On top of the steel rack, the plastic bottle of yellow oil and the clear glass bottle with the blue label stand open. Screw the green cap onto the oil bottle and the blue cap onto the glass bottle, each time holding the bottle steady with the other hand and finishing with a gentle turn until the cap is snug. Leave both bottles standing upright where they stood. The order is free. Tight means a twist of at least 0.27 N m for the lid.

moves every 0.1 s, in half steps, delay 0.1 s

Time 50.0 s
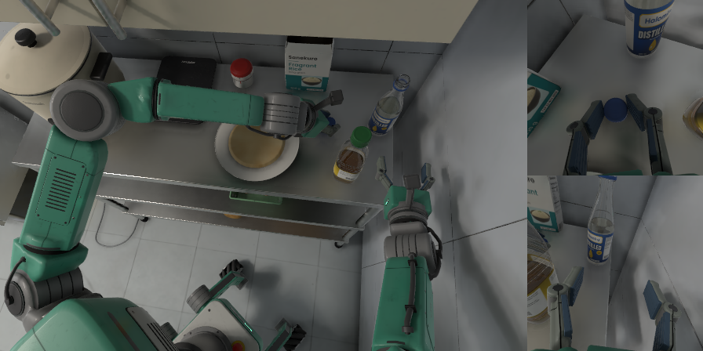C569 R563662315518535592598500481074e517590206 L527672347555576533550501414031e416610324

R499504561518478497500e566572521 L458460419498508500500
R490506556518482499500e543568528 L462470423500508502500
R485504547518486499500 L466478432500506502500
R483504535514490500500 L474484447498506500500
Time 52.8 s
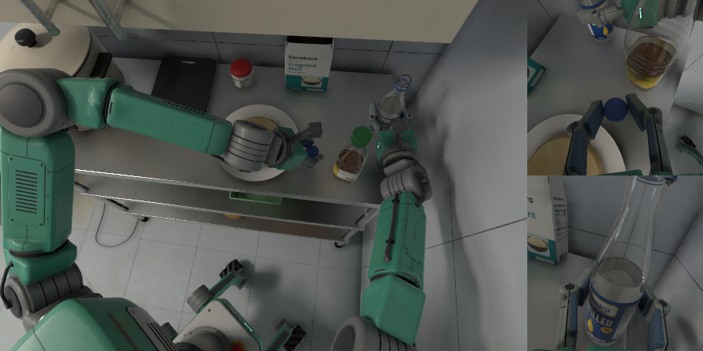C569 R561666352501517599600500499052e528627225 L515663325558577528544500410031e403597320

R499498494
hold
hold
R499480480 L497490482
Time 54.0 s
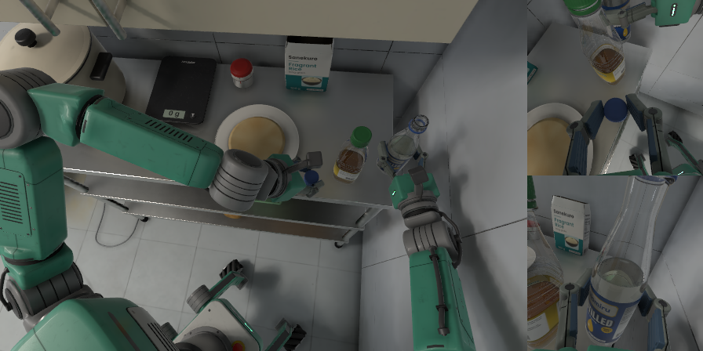C569 R559655319492518598600500508052e534599203 L513652304558577528544500410031e403588311

R446504407500478500500e515470449 L497456440
R433514417500476500500e512480460 L497456442
R426520424500474500500e511488468 L500454443
R421526431500472500500 L500454445
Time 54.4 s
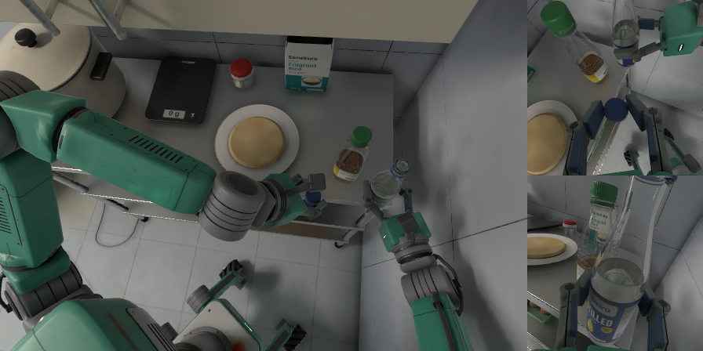C569 R547658300477518596597500523052e536591191 L513643291558577528543500410031e403582304

R418526439500472500500 L500452447500502500500
R422526449500474500500 L501456451
R431524458500476500500 L500460460
R447518467500482500500 L500468470
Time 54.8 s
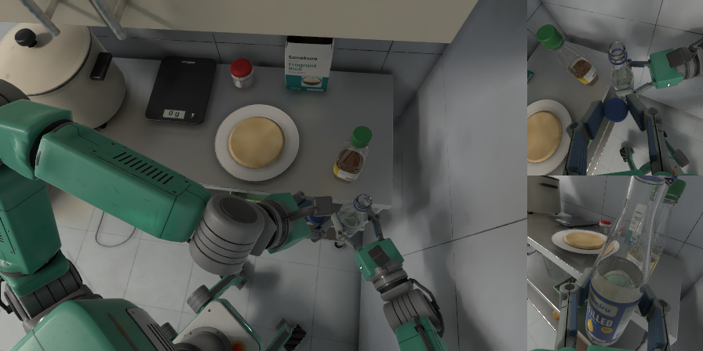C569 R531665287460518590591500541052e537589187 L514633280558577528543500410031e404578298

R460512478500488500500 L499478478
R476504489500492500500 L498486488
hold
hold
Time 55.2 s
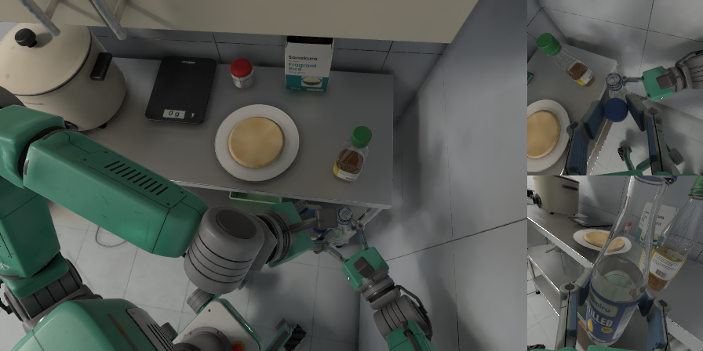C569 R524668283453518586588501548052e537590187 L514630276558577528543500410031e405577295

hold
hold
hold
hold
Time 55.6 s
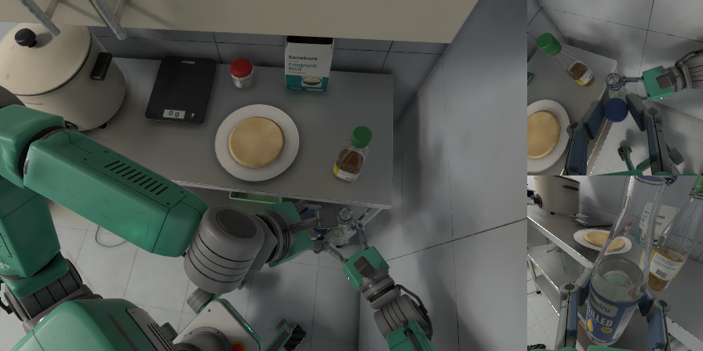C569 R524668284453518586588501548052e537590187 L514630276558577527542500409031e405577295

hold
hold
R496496501 L496496503
R496494503
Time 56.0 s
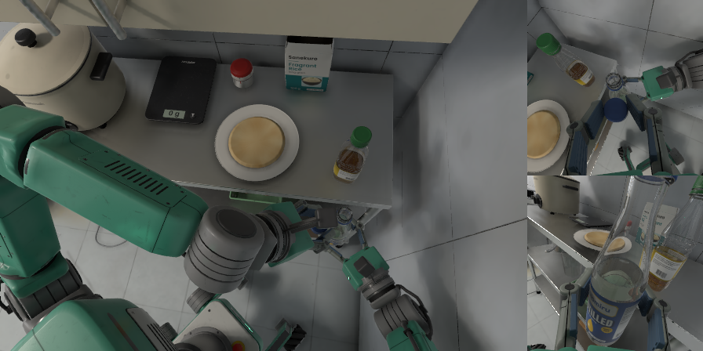C569 R524668284453518586588501548052e537590187 L514630276558577527542500409031e405577295

hold
hold
R498496498
hold
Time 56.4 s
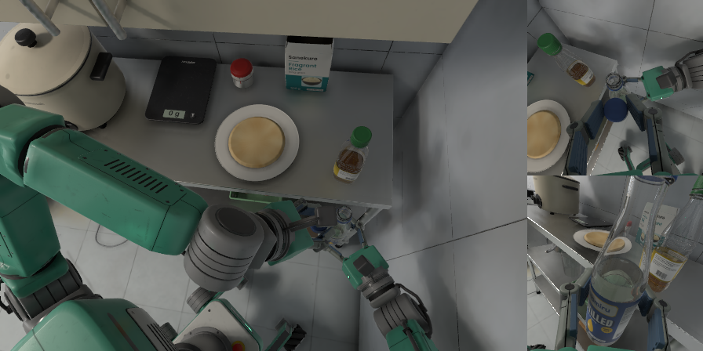C569 R524668284453518586588501548052e537590187 L514630277558577527543500409031e405577295

L517498508
L545498520
L556504524
L548508521
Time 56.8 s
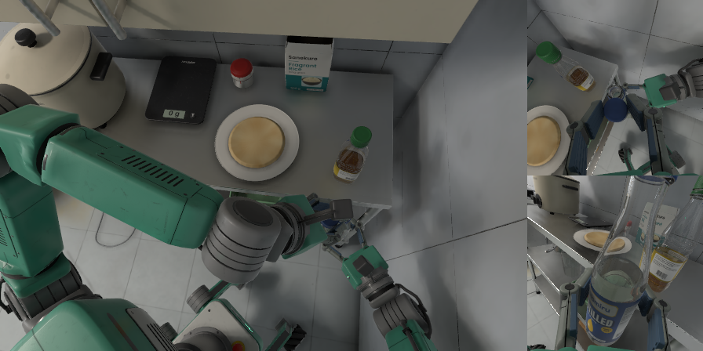C569 R524668284453518586588501548052e537590187 L520630280557577527543500410031e409578295

L526506510
R496494499 L507500503
hold
hold
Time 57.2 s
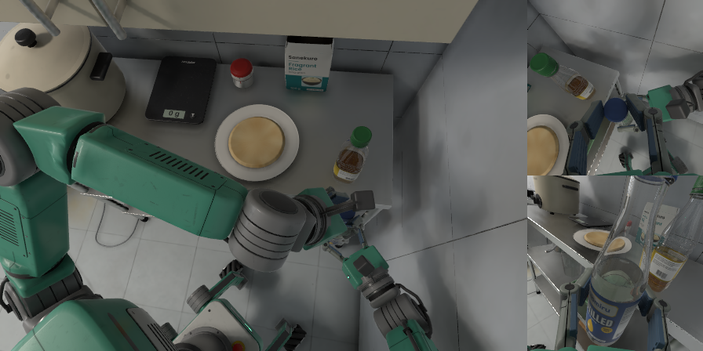C569 R524668284453518586588501548052e537590187 L526632282558577527543500410031e415581296

L498496498
L498498498
L498504498
L498510498
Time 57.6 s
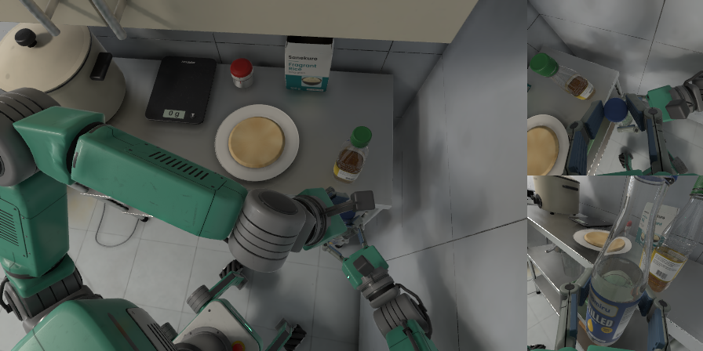C569 R524668284453518586588501548052e537590187 L526632282558577527543500409031e415581296

hold
hold
hold
L496492501
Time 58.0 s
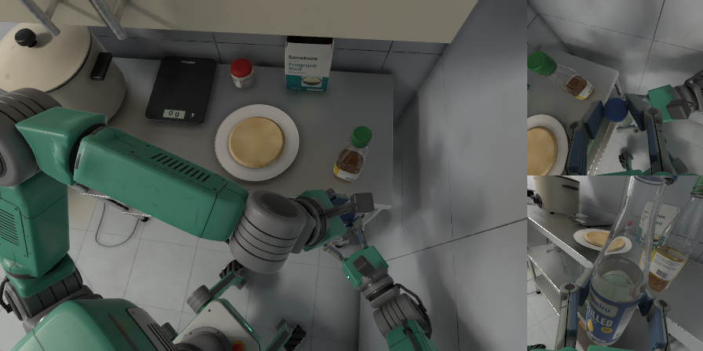C569 R524668284453518586588501548052e537590187 L526633282558577528542500409031e415581296

L496488501
L496488501
L496492501
L496496501
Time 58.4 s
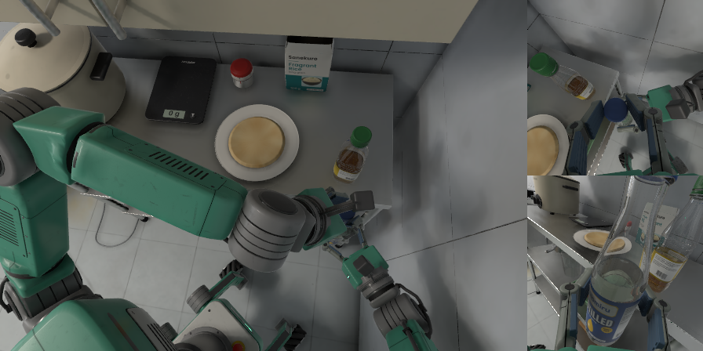C569 R524668284453518586588501548052e537590187 L526632282558577527542500409031e415581296

L496500501
L498504500
L498508498
hold
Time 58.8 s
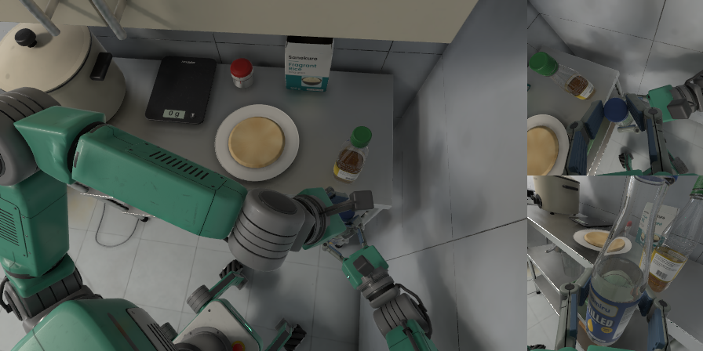C569 R524668284453518586588501548052e537590187 L526633282558577527543500409031e414581296

hold
hold
L496504501
L496510501
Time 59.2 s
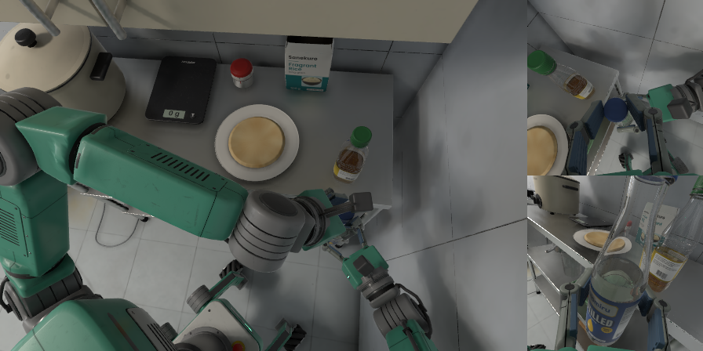C569 R524668284453518586588501548052e537590187 L526633282558577527542500409031e415581296

L498508500
L498502498500500500512
hold
L496498499
